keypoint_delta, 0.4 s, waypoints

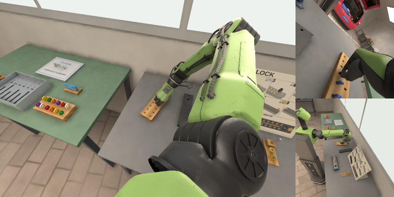R 67 596 435, -29 95 12, -61 -9 -79, 0, tips 15 40 124, 16 55 125, 7 44 67, -10 42 59. Base. Head -46 52. Camera 637, 0 78 62, 100 0 0

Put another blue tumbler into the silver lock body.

R500463500t501507498i501493498m500500498r500500499 B500500500
